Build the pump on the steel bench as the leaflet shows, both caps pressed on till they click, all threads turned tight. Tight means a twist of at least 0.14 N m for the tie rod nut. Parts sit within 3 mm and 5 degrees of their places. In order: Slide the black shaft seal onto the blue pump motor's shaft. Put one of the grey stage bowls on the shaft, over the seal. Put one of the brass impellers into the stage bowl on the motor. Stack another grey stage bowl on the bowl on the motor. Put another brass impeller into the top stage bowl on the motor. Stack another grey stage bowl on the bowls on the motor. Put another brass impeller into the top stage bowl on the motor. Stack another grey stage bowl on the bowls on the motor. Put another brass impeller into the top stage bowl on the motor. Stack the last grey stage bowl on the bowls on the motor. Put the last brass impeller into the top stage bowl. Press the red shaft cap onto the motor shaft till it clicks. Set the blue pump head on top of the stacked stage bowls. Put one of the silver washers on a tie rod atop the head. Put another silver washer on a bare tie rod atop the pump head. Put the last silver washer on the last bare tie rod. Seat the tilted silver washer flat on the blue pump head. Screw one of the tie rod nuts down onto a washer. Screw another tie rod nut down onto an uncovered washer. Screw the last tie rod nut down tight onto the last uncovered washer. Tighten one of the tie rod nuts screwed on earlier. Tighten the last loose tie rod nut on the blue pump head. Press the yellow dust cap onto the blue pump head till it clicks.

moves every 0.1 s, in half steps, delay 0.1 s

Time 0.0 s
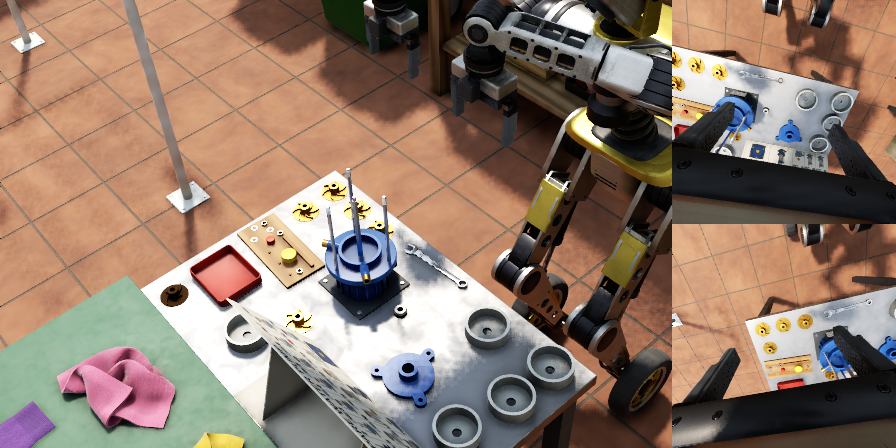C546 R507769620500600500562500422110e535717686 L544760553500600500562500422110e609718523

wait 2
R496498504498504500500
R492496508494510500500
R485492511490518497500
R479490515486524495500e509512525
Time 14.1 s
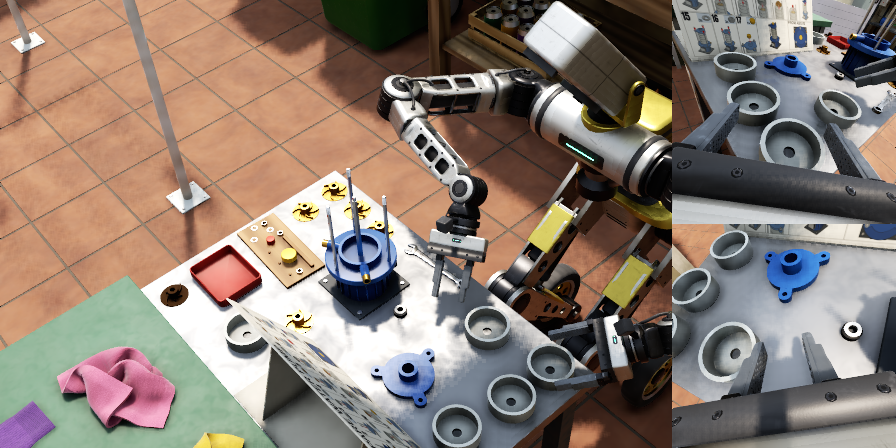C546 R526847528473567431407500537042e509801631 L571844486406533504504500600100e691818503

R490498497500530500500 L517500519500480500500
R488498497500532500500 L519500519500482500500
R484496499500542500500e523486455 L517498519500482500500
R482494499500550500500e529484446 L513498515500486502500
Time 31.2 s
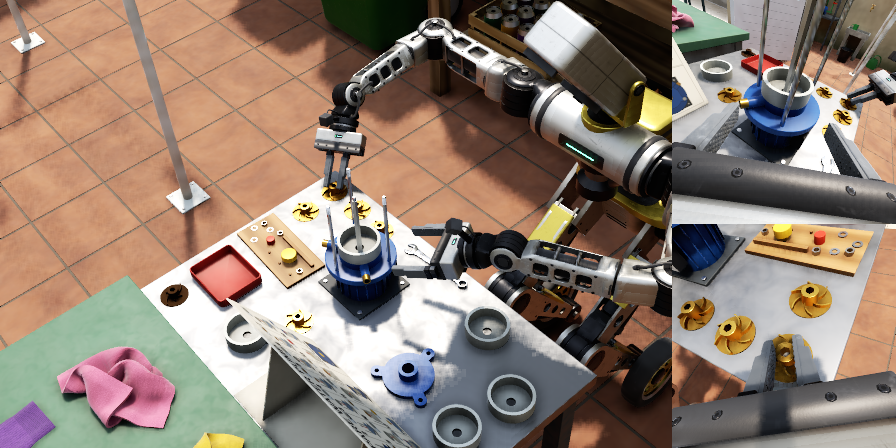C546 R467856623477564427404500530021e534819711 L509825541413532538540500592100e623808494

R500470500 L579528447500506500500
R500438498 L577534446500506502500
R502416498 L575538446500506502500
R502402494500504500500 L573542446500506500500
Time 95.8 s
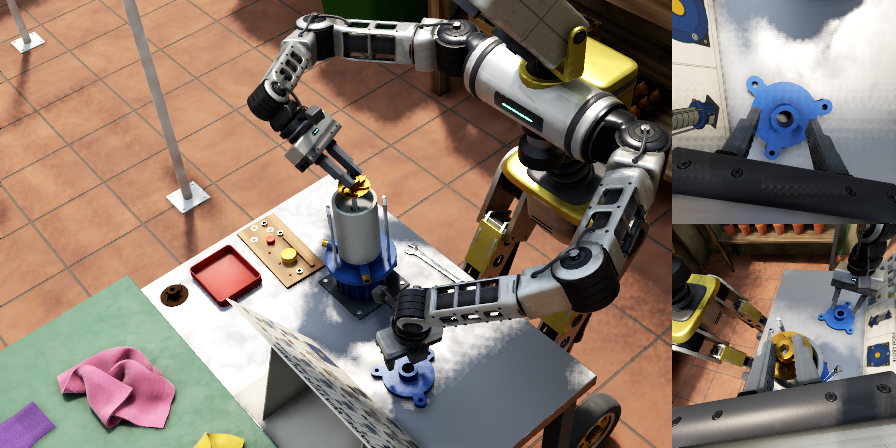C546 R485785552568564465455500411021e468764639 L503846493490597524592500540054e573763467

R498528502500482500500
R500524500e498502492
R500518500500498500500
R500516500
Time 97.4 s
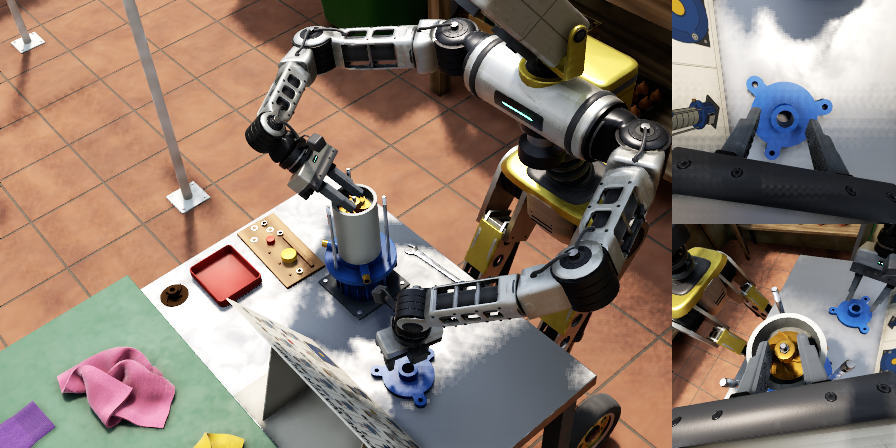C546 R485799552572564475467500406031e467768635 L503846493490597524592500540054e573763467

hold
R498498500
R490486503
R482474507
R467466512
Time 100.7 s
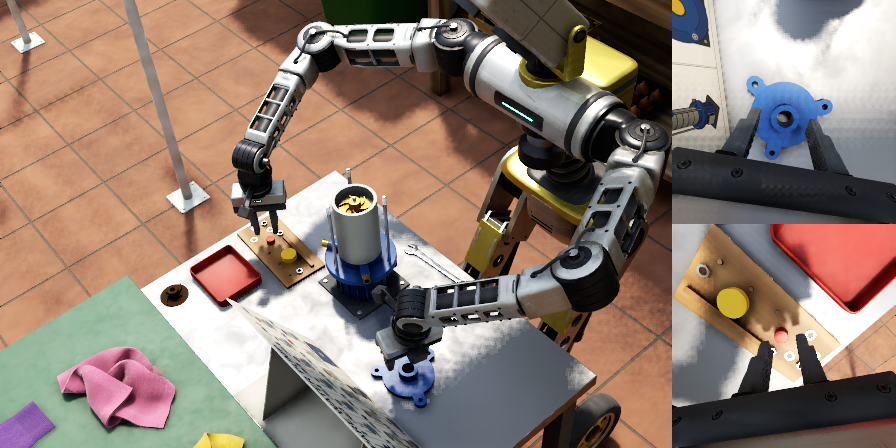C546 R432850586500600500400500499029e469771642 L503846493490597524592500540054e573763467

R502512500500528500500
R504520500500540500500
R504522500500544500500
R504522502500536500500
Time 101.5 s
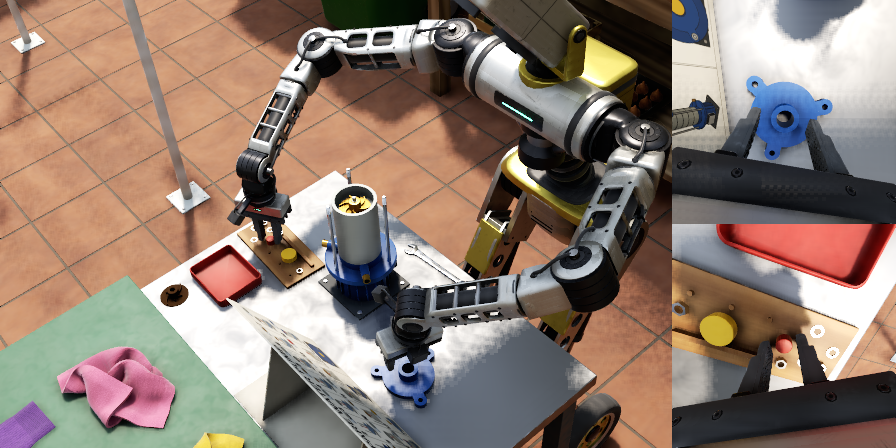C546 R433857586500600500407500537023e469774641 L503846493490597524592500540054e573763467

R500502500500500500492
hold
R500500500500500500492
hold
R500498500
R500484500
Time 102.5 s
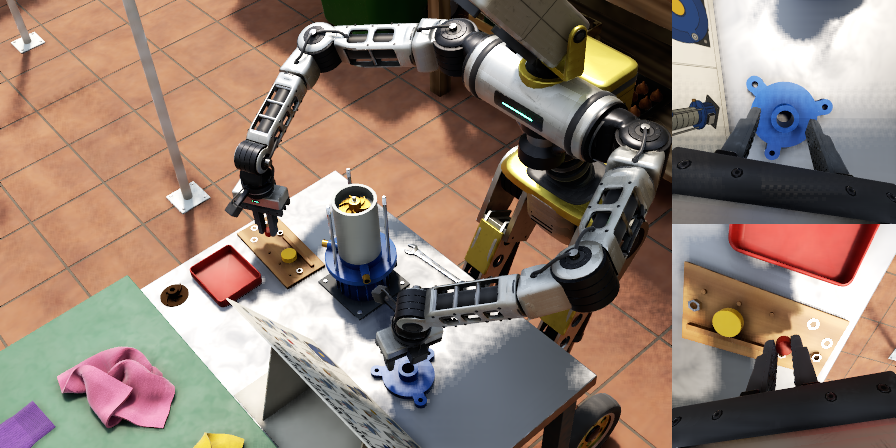C546 R433848585500600500407500537017e469772643 L503846493490597524592500540054e573763467

R497400488500502500500e498462504
R495398484500504500500
R495400482500506500500
R501402476500510498500
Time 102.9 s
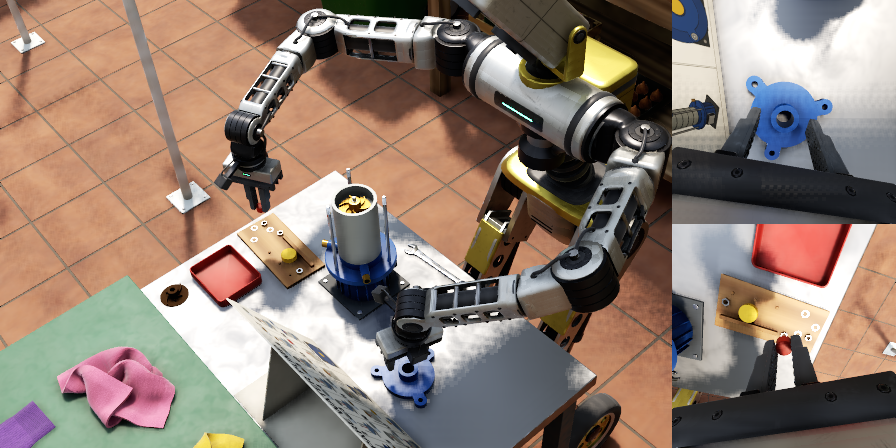C546 R432826583499600500408500539017e469764644 L503846493490597524592500540054e573763467

R510402471500518498500
R520406463502530500500
R535414458502540500500
R547424455500552500500
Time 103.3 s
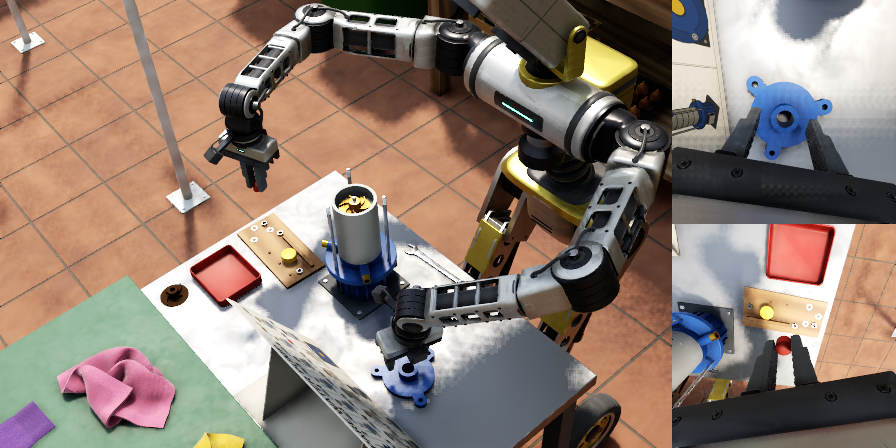C546 R435805576500600500416500555017e468758640 L503846493490597524592500540054e573763467

R557432451500560500500
R563436450500562500500e498466470
R569442450500562498500e498464464
R577454454500556498500
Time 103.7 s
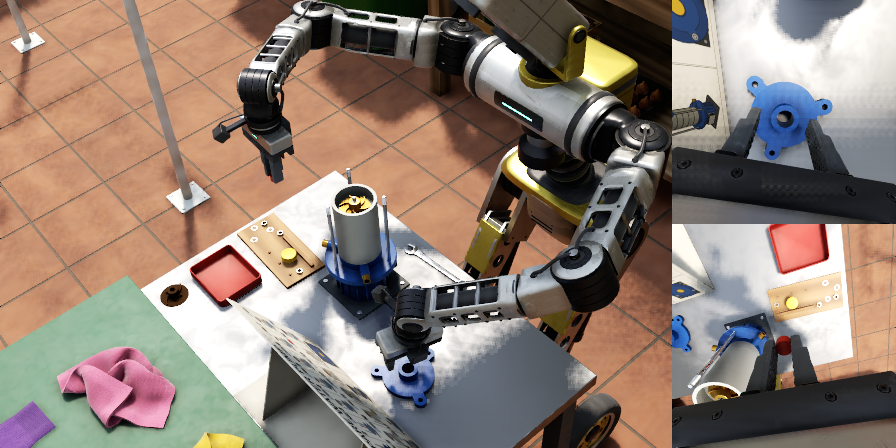C546 R447790565499600500447500585017e467751634 L503846492490597524592500540054e573763467

R585466457500548500500
R592482463500538500500
R596494472500530498500
R593504479498520498500
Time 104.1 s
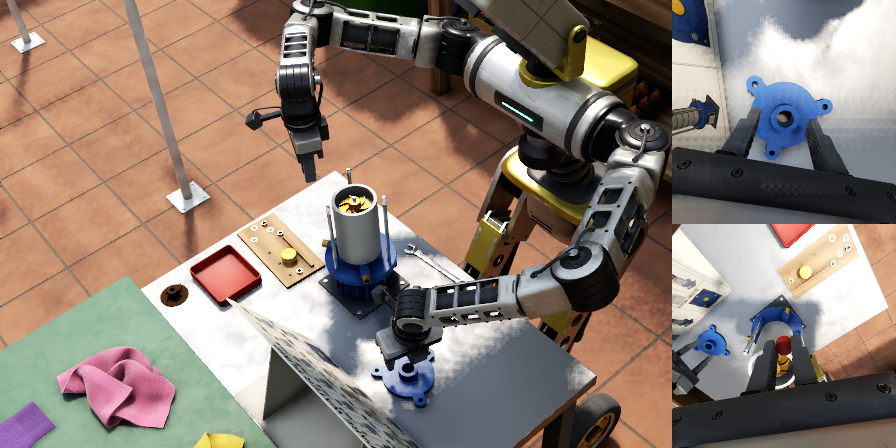C546 R466784556499600500478499598017e467746627 L503846492490597524592500540054e573763467

R583510485498510498500
R563512490500504498500
R540510494
R520506497
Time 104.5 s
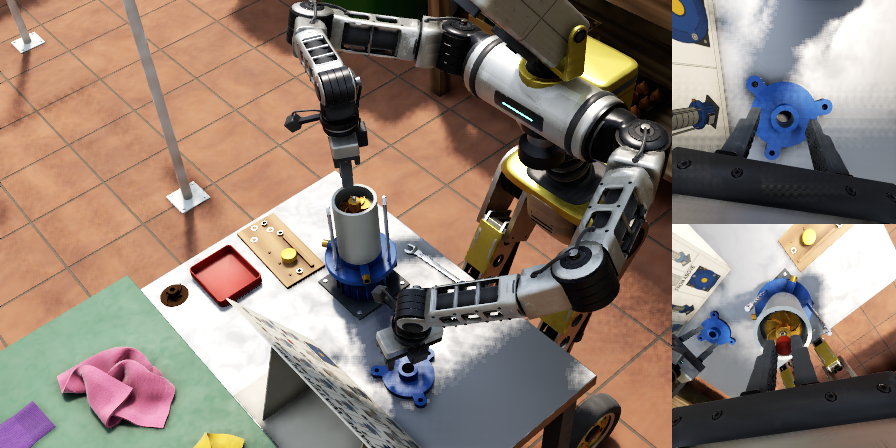C546 R482786553500600500485500599017e467745623 L503846493490597524592500540054e573763467

hold
hold
hold
R498514500
R500526500
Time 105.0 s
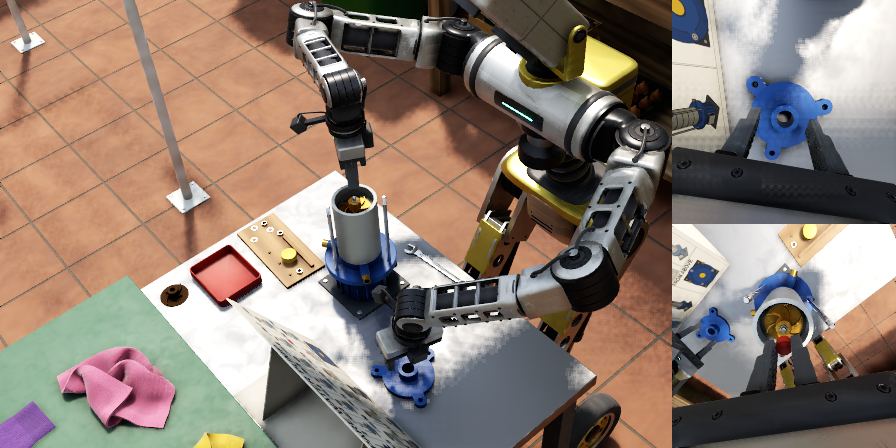C546 R484786553500600500485500599017e467745622 L503846493490597524592500540054e573763467

R500536500
R500536498e498510502
R500530498e500504500
R500522500
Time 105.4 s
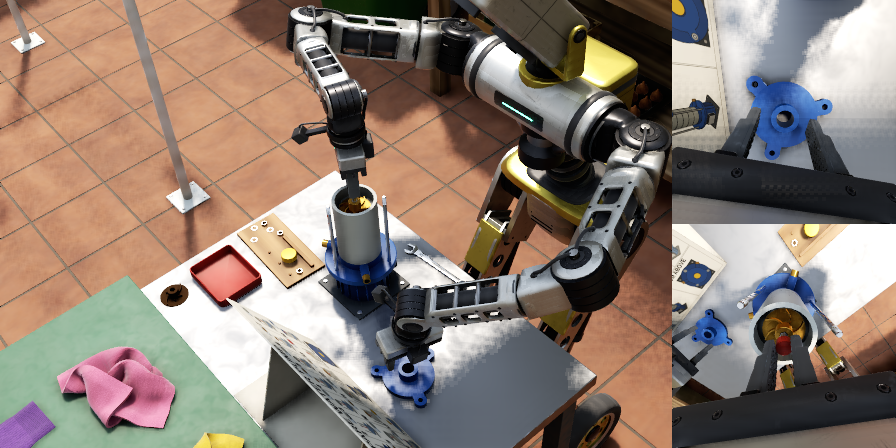C546 R484793553500600500485500599017e466748622 L503846493490597524592500540054e573763467

R500518500
R500518500
R500516500
R502520500
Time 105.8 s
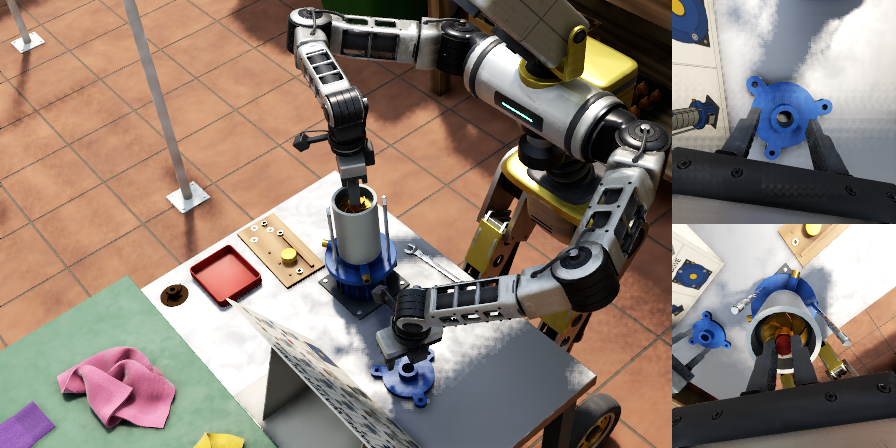C546 R484797553500600500485500599017e466749622 L503846493490597524592500540054e573763467

R502522500
hold
hold
R502514500
R502508500
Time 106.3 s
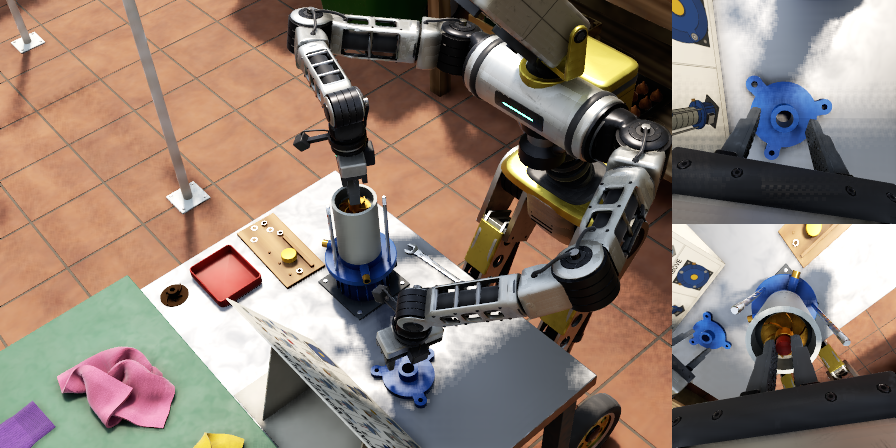C546 R484797553499600500485500599017e466749622 L503846493489597524592500540054e573763467

R502502500
R502496500
R502494500
hold
hold
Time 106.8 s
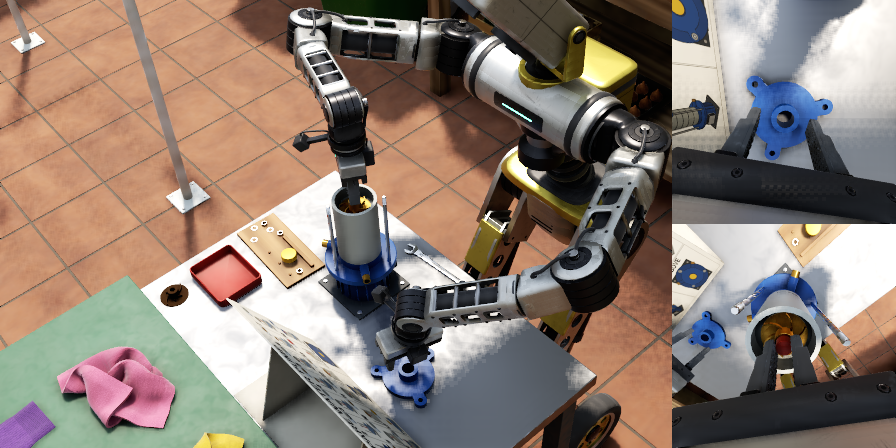C546 R484797553500600500485500599017e466749622 L503846492490597524592500540054e573763467

R502498500500500500511 L502512500
R502500500 L504528500
L506538500
R498500500 L506538498
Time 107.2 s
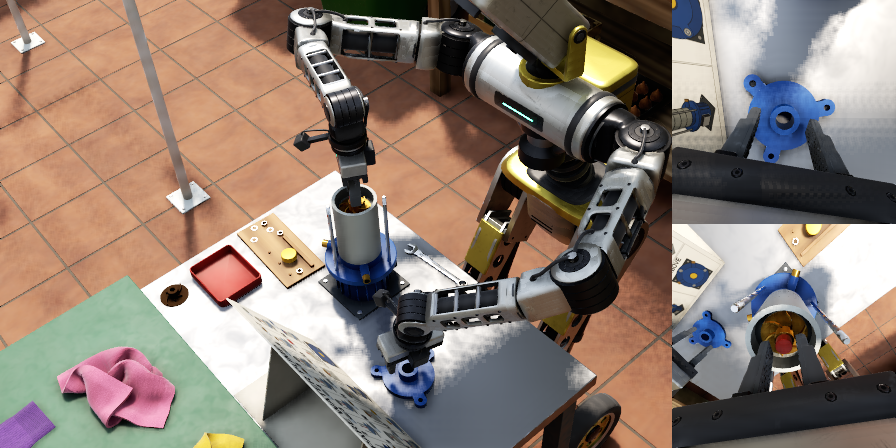C546 R484797553500600500485500599028e466749622 L504850493490597524592500540054e573765467

R498484500 L504530498
R500464500 L502522500500500500460
R494444504500498504500 L500512500500500500460
R485430509497494510500 L500504500500500500465
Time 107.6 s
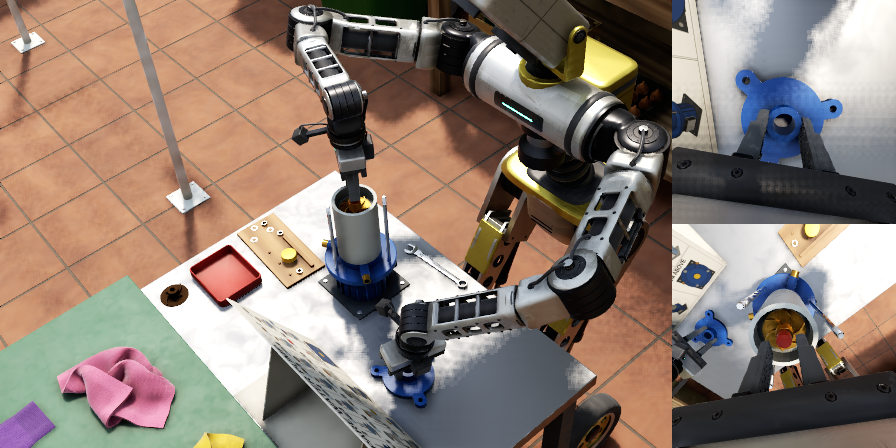C546 R484791553500600500485500599028e467747622 L505855492490597524592500540035e573769467

R467430520495486524500
R450438531492478534500
R435448544490472537500
R427456556490466535500 L500502500
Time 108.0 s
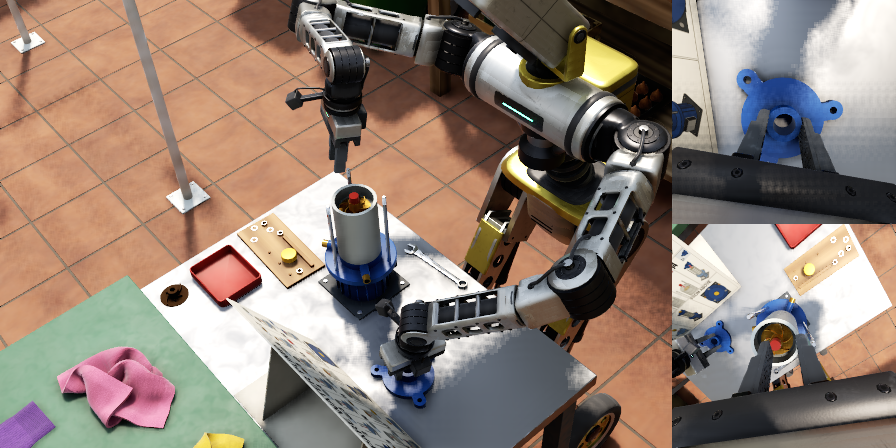C546 R476777558481598494472501596028e468741627 L504855492490597524592500540035e572769467

R424470566488460529500 L500488500
R426480572488458525500e533534618 L500466500
R427488576487460523500 L500430500
R429490576485460521500 L504400498500502502500
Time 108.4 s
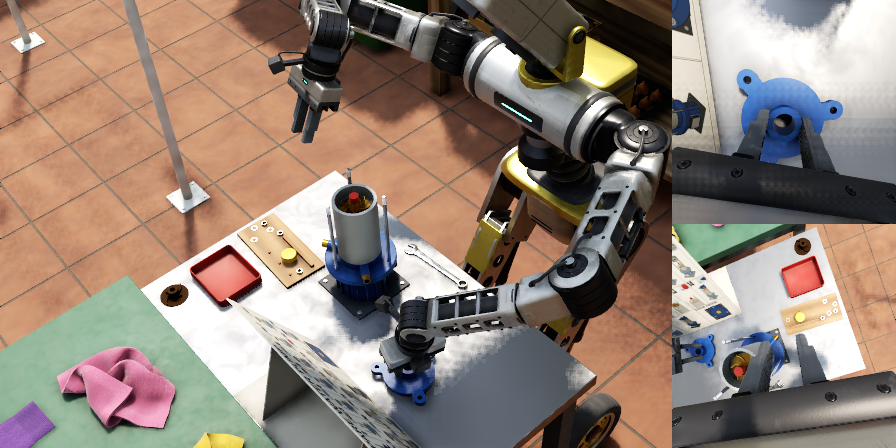C546 R459771573465591477446500584028e473746649 L505851492490597524592499540035e573767467

R429498578483464521500 L514390493e531436486
R431502578481468523500 L525390489500504500500
R440506575481474521500 L535392486500508500500
R448510567481480519500 L541392484500510500500
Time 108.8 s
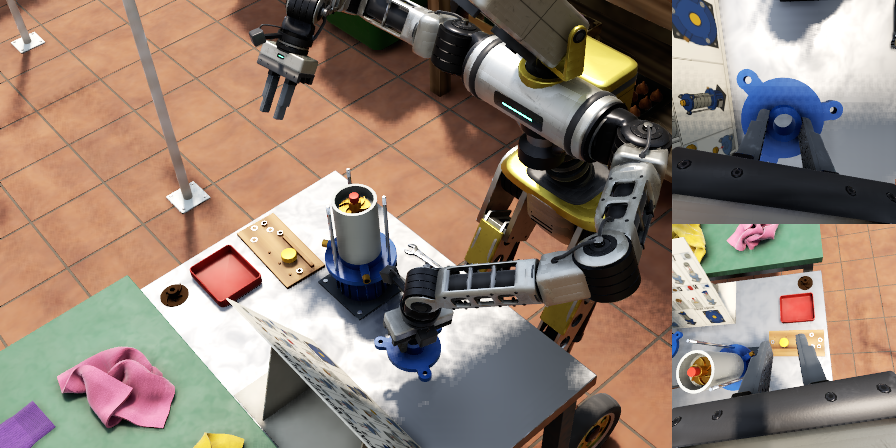C546 R444771590460580455426500567028e487758672 L509829491490597524593500537035e580755464

R461510550483486513500 L543394483500510500500
R476508533489490509500 L543394485502508500500
R489504515 L539394488e548458499
L534392494500498500500e540454504
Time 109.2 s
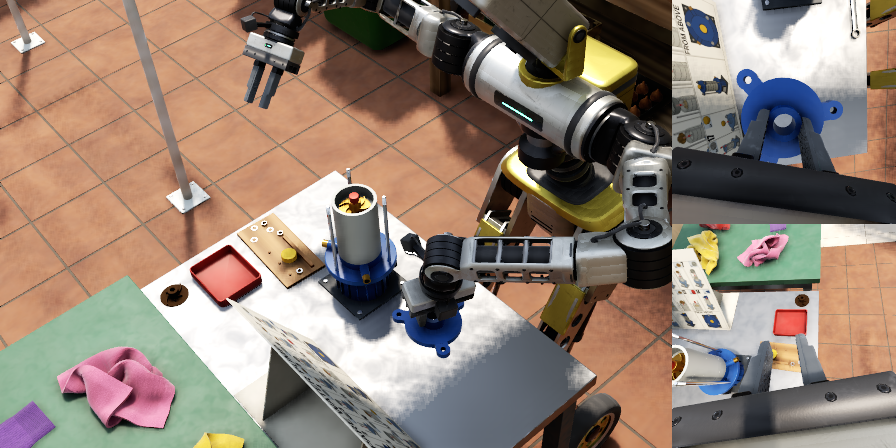C546 R437773599458571443420500560028e499764682 L518806487492597525595500531035e592746462

L524388505500490500500e529452510
L513388519500480500500e519452513
L496392534500468500500e505450518
L481398545500458500500e492446526
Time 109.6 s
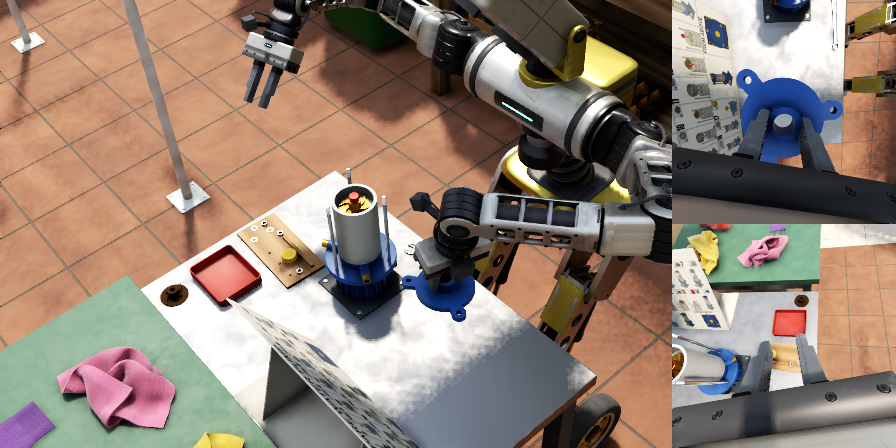C546 R437772599458571443420500560028e500764682 L522783489489597523591500542035e599736463

L471410552500452500500e480444531
L462422560500448502500e474444537
L456438568500446502500e465444544
L451452575500446500500e457444552
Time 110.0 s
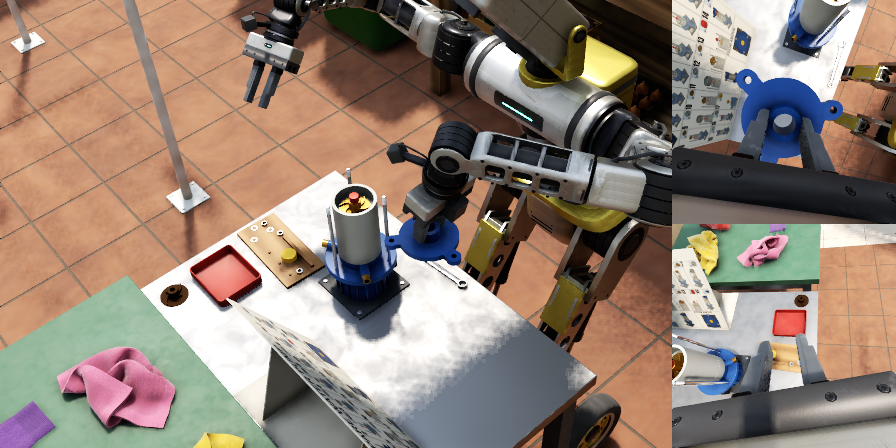C546 R437773599458571444420500560028e500764682 L515765502481597518570500572035e595724470

L445470583500450500500e447450557
L445490589500456502500e442458561
L447514589500466502500e440472559
L449532587502476502500e437484556
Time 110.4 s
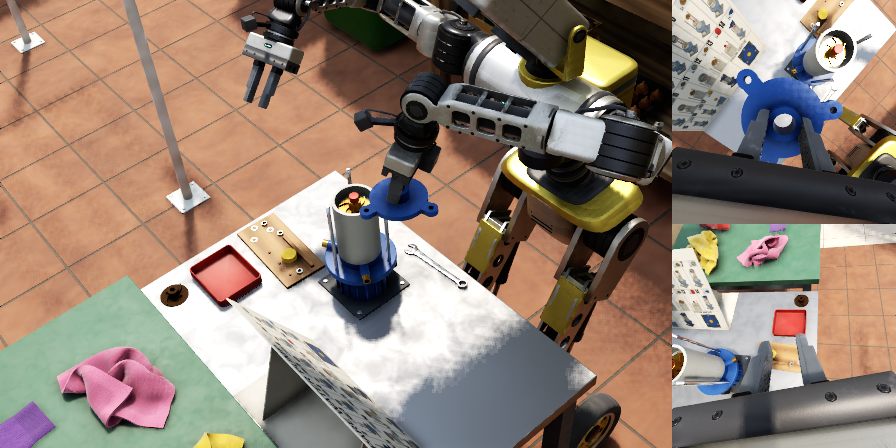C546 R437773599458571444420500560028e500764682 L504761520476597510540501591035e583713482

L453550581502486500500e437496552
L455560578500492500500
L458560572500494502500
L464554564500496502500
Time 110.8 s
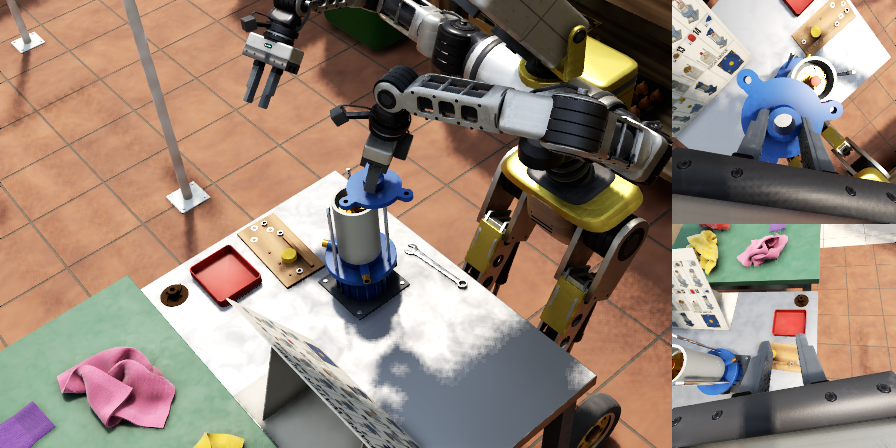C546 R437773599458571444420500560028e500764682 L493773538476597508531500595035e569711495

L473542549500498500500
L482526531500498500500
L491510514
hold
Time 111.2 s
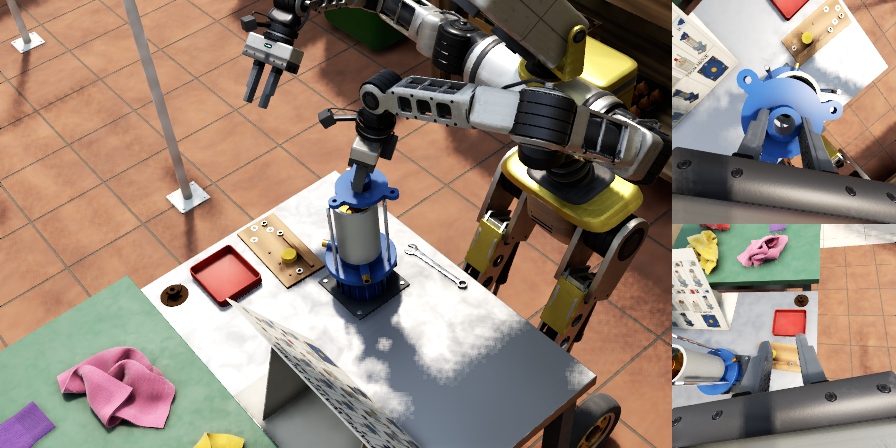C546 R437773599458571444420500560028e500764682 L488782548476597507528500596035e560714503

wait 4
L502496500
R502500502
hold
hold
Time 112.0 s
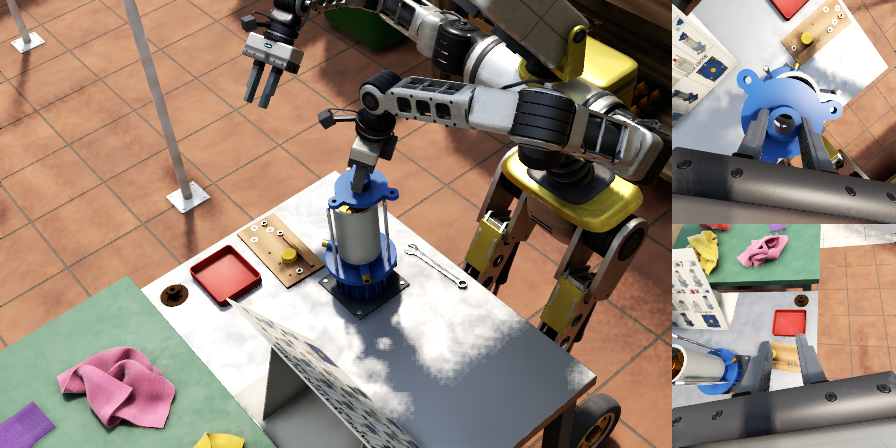C546 R437773600458571444420500560028e500764683 L488782547475597507529500596035e559714503

hold
L493498510
L487500519500498500500
R500500500 L482502525500496500500
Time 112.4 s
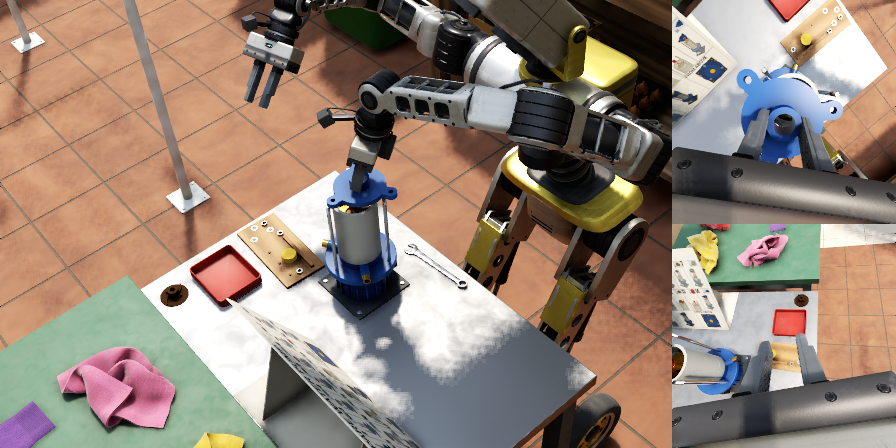C546 R437773600458571444420500560028e500764683 L487782549475597507528500596035e559715504

L483504523
L489512515502498502500
L498518506
L500518500500500500500
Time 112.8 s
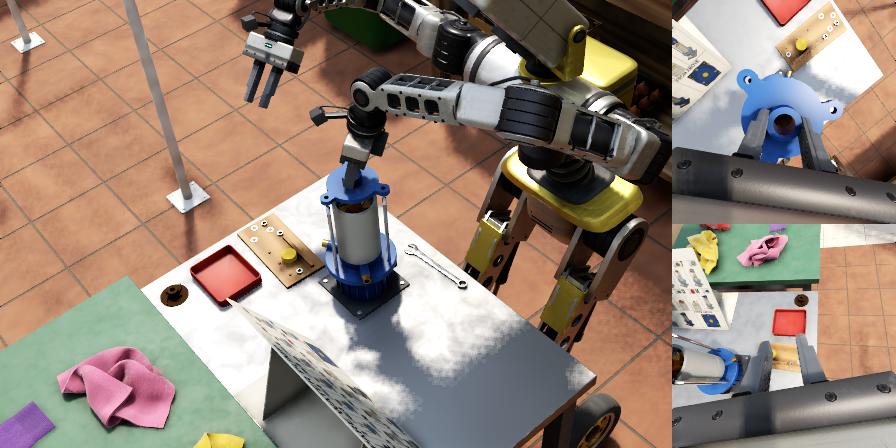C546 R437773600458571444420500560028e500764683 L484784553475596507526500597035e555716508

L502514500
L500510500
L502508500
hold
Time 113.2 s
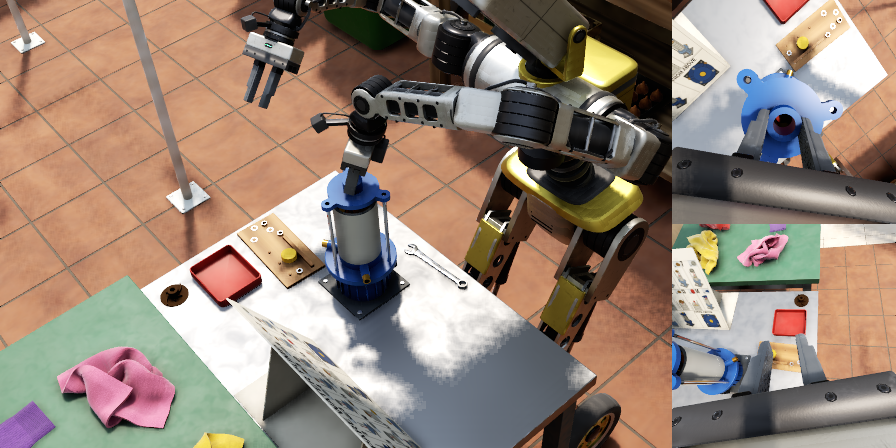C546 R437773600458571444420500560028e500764683 L484788553475597507526500597035e554717508

hold
hold
L500504500
L500514500
L502516498
